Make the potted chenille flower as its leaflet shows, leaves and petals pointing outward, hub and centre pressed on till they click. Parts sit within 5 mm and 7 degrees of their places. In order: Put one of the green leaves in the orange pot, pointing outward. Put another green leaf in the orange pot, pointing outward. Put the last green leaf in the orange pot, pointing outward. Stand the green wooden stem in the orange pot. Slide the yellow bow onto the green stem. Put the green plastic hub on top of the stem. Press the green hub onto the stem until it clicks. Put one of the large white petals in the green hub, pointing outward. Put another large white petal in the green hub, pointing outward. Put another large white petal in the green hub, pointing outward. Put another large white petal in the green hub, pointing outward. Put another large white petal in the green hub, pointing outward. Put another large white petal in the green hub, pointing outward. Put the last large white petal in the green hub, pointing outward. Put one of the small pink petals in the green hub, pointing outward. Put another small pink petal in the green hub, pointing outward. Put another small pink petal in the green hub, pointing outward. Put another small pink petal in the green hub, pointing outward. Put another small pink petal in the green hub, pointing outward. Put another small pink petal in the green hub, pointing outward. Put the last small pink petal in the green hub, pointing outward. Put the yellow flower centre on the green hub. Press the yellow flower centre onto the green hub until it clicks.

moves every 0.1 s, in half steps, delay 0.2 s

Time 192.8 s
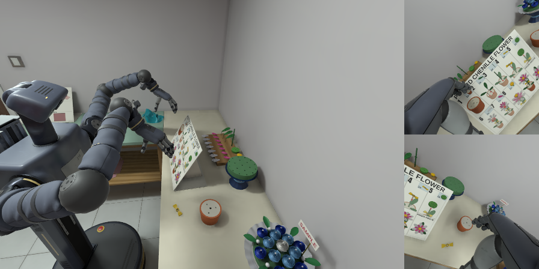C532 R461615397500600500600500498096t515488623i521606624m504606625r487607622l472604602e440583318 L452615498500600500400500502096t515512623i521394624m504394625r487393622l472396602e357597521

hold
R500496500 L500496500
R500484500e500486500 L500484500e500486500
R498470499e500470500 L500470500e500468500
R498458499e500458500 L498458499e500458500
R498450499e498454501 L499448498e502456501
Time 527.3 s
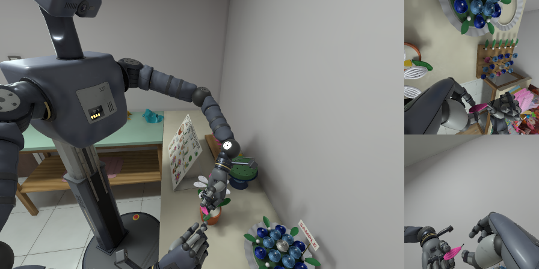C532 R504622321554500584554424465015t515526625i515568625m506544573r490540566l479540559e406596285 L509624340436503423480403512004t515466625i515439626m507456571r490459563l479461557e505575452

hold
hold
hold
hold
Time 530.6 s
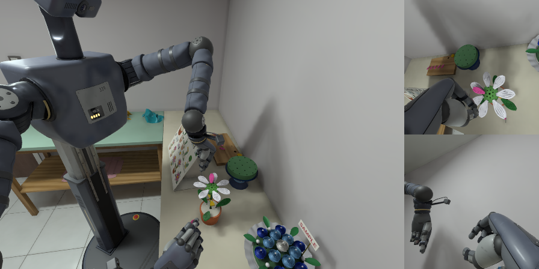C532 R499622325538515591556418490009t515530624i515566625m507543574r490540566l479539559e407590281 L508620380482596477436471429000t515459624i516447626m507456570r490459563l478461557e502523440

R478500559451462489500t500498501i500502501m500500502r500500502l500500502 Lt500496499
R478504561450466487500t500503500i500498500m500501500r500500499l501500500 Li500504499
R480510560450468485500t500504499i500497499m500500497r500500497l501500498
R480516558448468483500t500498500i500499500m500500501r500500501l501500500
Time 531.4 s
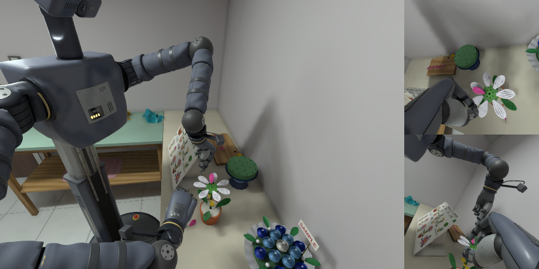C532 R488627350503576565524436573007t515531624i515563625m506543573r490540566l479539559e420569278 L508620380482596477436471429000t515459625i516448626m507456570r490459563l478461557e502523440

R481564550449482473500
R484576544453484473500 Li501503499
R490588535457488472500 Lt500496499
R495596527463492474500
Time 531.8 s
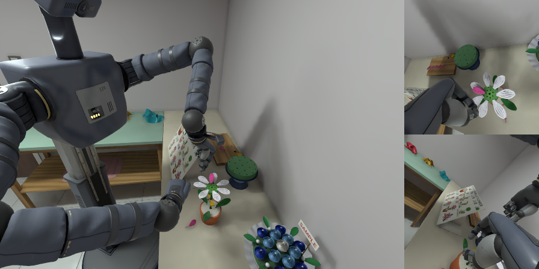C532 R485637359509593536504463593009t515529624i516565625m507543574r490540566l479539559e429560282 L508620380482596477436471429000t515459625i516448626m507456570r490459563l478461557e502523440

R498602518469494477500
R509602509480498484500
R522600504
R526590501
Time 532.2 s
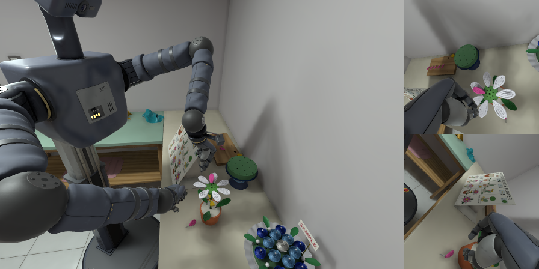C532 R483660365528596506491496600009t515529624i516565625m507543574r490540566l479539559e442559293 L508620381482596477436471429000t515459625i517447626m507456570r490459563l478461557e502523440

R524576502500500500500
R516550500 Lt500497499
R506520501
R500502502
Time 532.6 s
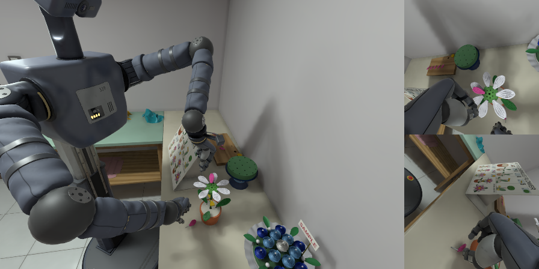C532 R489680366530595503491500600009t515529624i516565625m507543574r490540566l479539559e443577300 L508620380482596477436471429000t515459625i517447626m507456570r490459563l478461557e502523440

hold
hold
R506514499500496500500
R512536499500492500500
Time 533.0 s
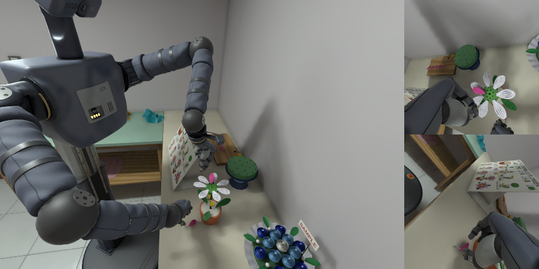C532 R489683366531595503491500600009t515529624i516565625m507543574r490540566l479539559e442579301 L508620381482596477436471429000t515459625i517447626m507456570r490459563l478461557e502523440

R514546501500492500500
R512540503
R508530503
R506520501
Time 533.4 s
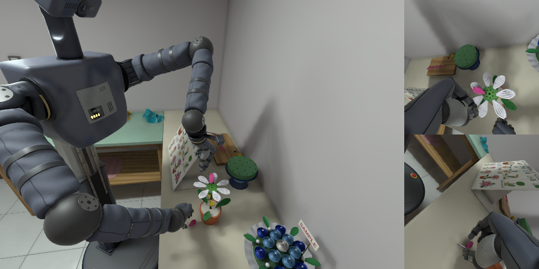C532 R491688366530595504487500599009t515529624i516565625m507543574r490540566l479539559e441586304 L508620380482596477436471429000t515459625i517447626m507456570r490459563l478461557e502523440

R504516500
R504514500
R504510502
hold
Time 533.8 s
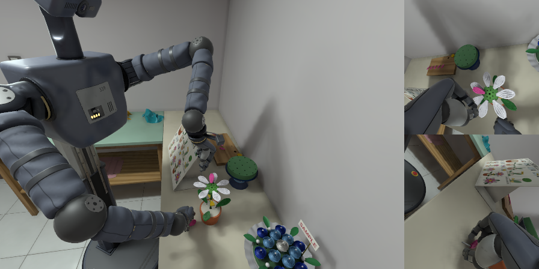C532 R493694366530595504486500599009t515529624i516565625m507543574r490540566l479539559e441592308 L508620380482596477436471429000t515459625i517447626m507456570r490459563l478461557e502523440

hold
Ri499500500
hold
Rt500505500i500495500
Rt500504500 Li500503499
Rt500504500i501495500 Lt500498499
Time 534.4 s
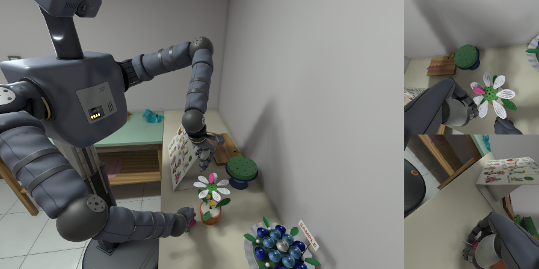C532 R494696366531595504486500599009t515529624i515564625m507543574r490540566l479539559e441593309 L508620380482596477436471429000t515459625i517447626m507456570r490459563l478461557e502523440

Rt500501500
Rt500505499i501494499m500500498r500500498l500500498
Ri501494498m500500497r500500497l501500497 Lt500497499i501503499
Rt500505499m500500497r500500497
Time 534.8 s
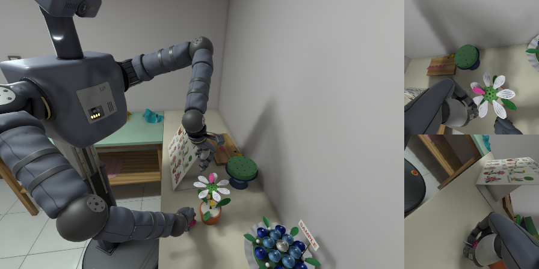C532 R494696366531595504486500599003t515534624i516559626m507543574r490540566l479539559e441593309 L508620380482596477436471429000t515459624i517447626m507456570r490459563l478461557e502523440

Rt500498501i499503501m500500502r500500502l500500502
Ri499503501
R500500500t500502499i500498499m499500500r500501501l500500501
Rt500499500i500502500m500500501r500500501l500500501
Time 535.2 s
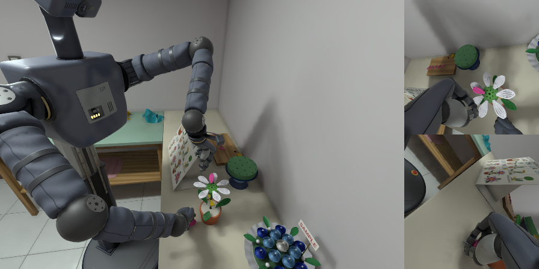C532 R494696366531595504486500599000t515537624i517555624m507543572r490540564l479539557e441593309 L508620380482596477436471429000t515459624i517447626m507456570r490459563l478461557e502523440

Rt500502500i500500501m500501500
Rt500504499i500498500m500500498r500500498l500500498
Rt500499500i500501500m499500500r499500500l501500500
Rt500504499i500496499m500500499r500500499l501500499
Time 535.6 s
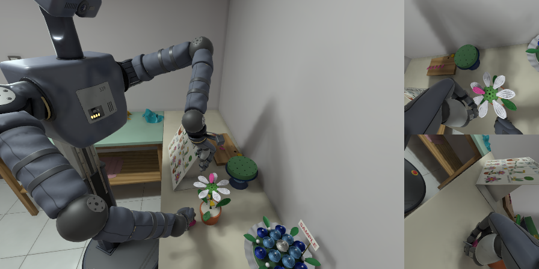C532 R494696366531595504486500599000t515536624i516557625m506543574r490540566l478539560e441593309 L508620380482596477436471429000t515459624i517447626m507456570r490459563l478461557e502523440

Rm500500497r500500497l501501498
Rr500500497l500500497
Rt500503499m500500497r500500497
Rt500502499i500499499m500499500r500501500l501500500
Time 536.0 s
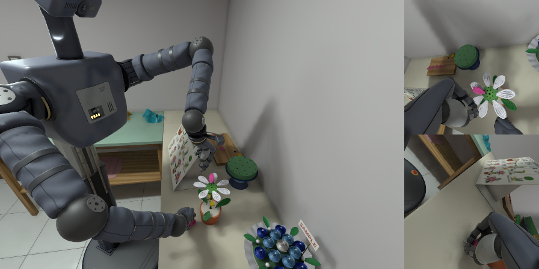C532 R494696366531595504486500599000t515539623i516554625m506544572r490540564l479539558e441593309 L508620380482596477436471429000t515459624i517447626m507456570r490459563l478461557e502523440

Rt500500499i500501500m500500502r500500502l500500502
Rt500498500i500502500
Rt500497500i500503500
Rt500497501
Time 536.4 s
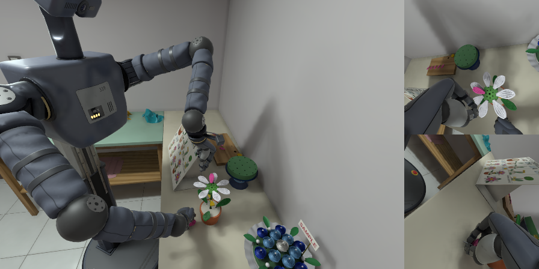C532 R494696366531595504486500599000t515539623i516555625m506543571r490540563l479539557e441593309 L508620380482596477436471429000t515459624i517447626m507456570r490459563l478461557e502523440

Ri499504500m500500501
Rt500497501r500500501l501500501
R500502500i499503501m500500502
Rr500500501
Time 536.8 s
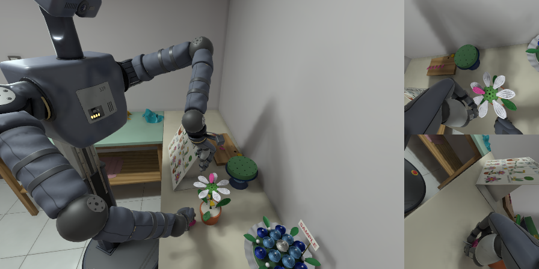C532 R494696366531595504486500599000t515536624i516557625m506544572r490540564l478539558e441593309 L508620380482596477436471429000t515459624i517447626m507456570r490459563l478461557e502523440

Rt500498501i500502501r500500501l500500501
Rt500498500
Ri499503500
hold
Rt500503500i500498500
Rt501507499i501495499m500500497r500500498l500500498
Rr500500497 Li500504499
Ri501496499m500500497l501500497
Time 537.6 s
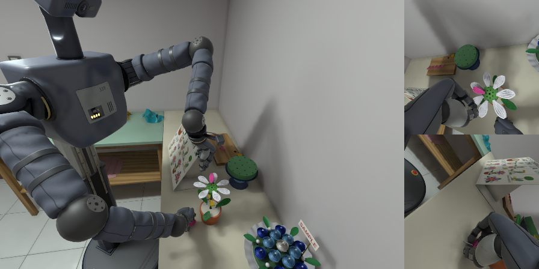C532 R494696366531595504486500599004t515533624i516560625m506544574r490540566l479539560e441593309 L508620380482596477436471429000t515459624i517447626m507456570r490459563l478461557e502523440

Rm500500497r500500497
Ri500498500m500500497r500500497l501501498
Rm500500497l500501498
Ri500499500m500500499r500500499l500500499
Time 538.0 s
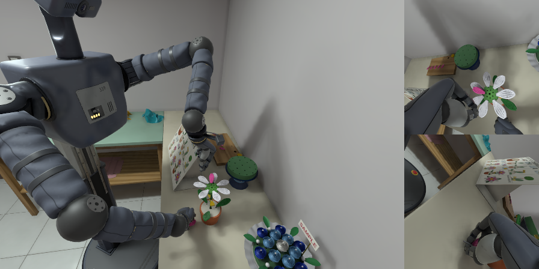C532 R494696366531595504486500599000t515539623i517555624m506544570r490540563l479539557e441593309 L508620380482596477436471429000t515459624i517448626m507456570r490459563l478461557e502523440

Rt499500500i500501500m500500502r500500502l500499501
Rt500498500i500502500r500500502
hold
Ri500502500
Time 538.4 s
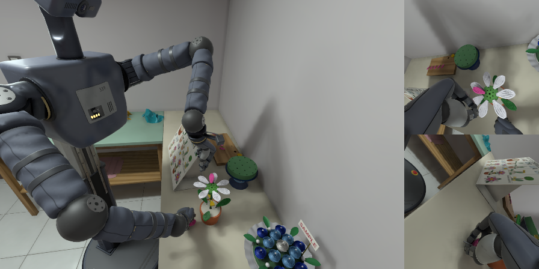C532 R494696366531595504486500599000t515539623i516555624m506544569r490540562l479539556e441593309 L508620380482596477436471429000t515459624i517448626m507456570r490459563l478461557e502523440

hold
R502502500i500502500
R504506502
R504506502
hold
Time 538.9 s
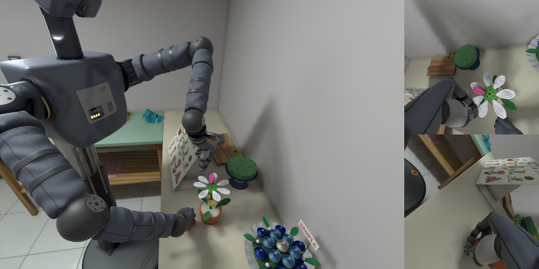C532 R494696366531595504486500599000t515537623i517556624m506544570r490540563l479539556e440593309 L508620380482596477436471429000t515459624i517448626m507456570r490459563l478461557e502523440

Ri500502501 Li500503499
Ri499502501
Rt499499500i499503501 Li501503499
Rt499498501i498504501m500499504r500500503l500500503
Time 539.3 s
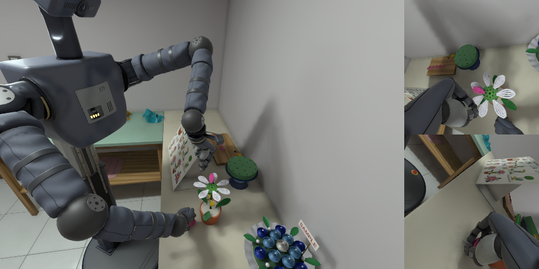C532 R494696366531595504486500599000t516537623i517556624m506544570r490540563l479539556e441593310 L508620380482596477436471429000t515459624i516448626m507456570r490459563l478461557e502523440

Rt500502500i499500500m500499502r500501501l500500502
Rm500500498r500501499l500501499
Ri500499500m500500497r500500497
Rt500502500m500500497r500500497
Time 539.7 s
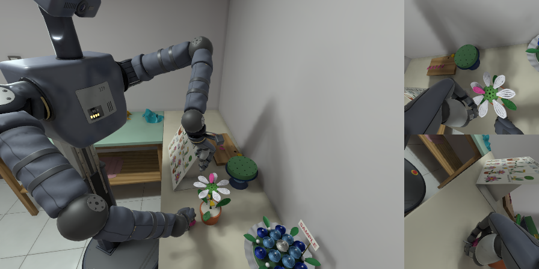C532 R494696366531595504486500599000t515538623i516557624m506543573r490540564l478539558e441593310 L508620380482596477436471429000t515459624i517448626m507456570r490459563l478461557e502523440

Ri500499500m500500497r500500497l501501498
Ri500499500l501501498
R502500500t500502500m500500497r500501498
hold
Rt500503499i500498499l500500499
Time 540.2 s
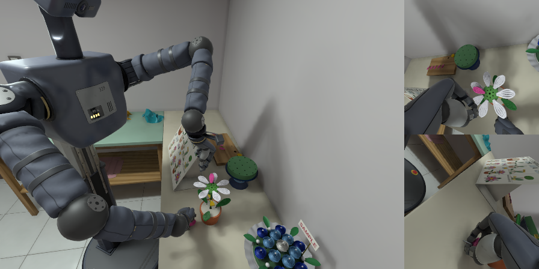C532 R494696366531595504486500599000t515539623i516556624m507544568r490541560l479541555e441593310 L508620380482596477436471429000t515459624i517448626m507456570r490459563l478461557e502523440

hold
Ri500498500
hold
Ri500499500
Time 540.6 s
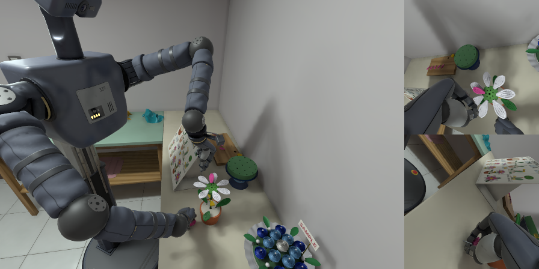C532 R495696366531595504486500599000t515540623i516555624m507544566r491541559l479541554e441593309 L508620380482596477436471429000t515459624i517448626m507456570r490459563l478461557e502523440

Rt500501500
Rt500499500i500501500
Rt500498500i500502500
hold
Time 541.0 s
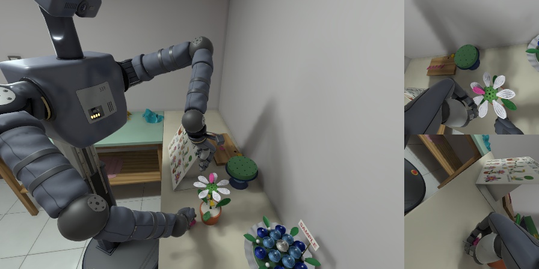C532 R495696366531595504486500599000t515540623i516555624m507544566r490541559l479541554e441593310 L508620380482596477436471429000t515459624i517448626m507456570r490459563l478461557e502523440

hold
R500502500
R502508502i499502500
R504514502
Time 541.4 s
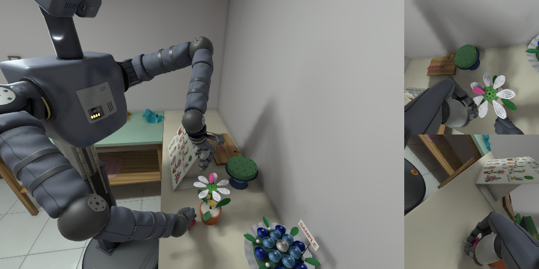C532 R495696366531595504486500599000t515538623i517556624m507544566r490541559l479541554e441593310 L508620380482596477436471429000t515459624i517448626m507456570r490459563l478461557e502523440

R504514502i499503500
hold
R502514500i499504501
hold
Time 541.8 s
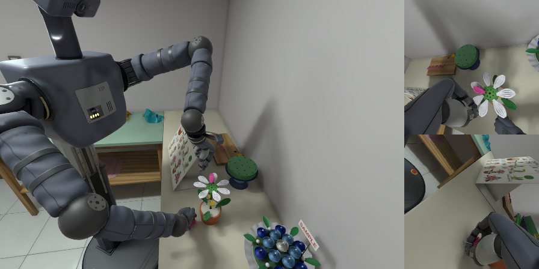C532 R495696366531595504486500599000t514538623i516555623m507544566r490541559l479541554e441594311 L508620380482596477436471429000t515459624i517448626m507456570r490459563l478461557e502523440

Rt502496502i499506503m500500508r500499507l500498506
Rt501497502i499504503
Rt501496501
Rt501502500i499502501m500500501r499500501l500500501
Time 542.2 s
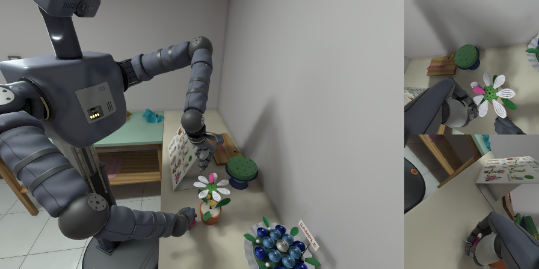C532 R495696366531595504487500599000t514538623i516556623m507543568r491541560l479540555e441594310 L508620380482596477436471429000t515459624i517448626m507456570r490459563l478461557e502523439

Rt501504499i500502500m500500497r500500497l501501498
Ri500502500
Ri500501500m500500497r500500497l501500497
Rt501504499m500500497r500500497l500500498
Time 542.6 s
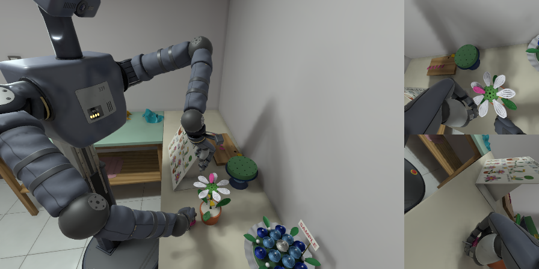C532 R495696367531595504486500599000t514538623i517554624m507543573r490540565l479539559e441594310 L508620381482596477436471429000t515459624i517448626m507456570r490459563l478461557e502523440

hold
Rm500500497r500501498l500501498
hold
hold
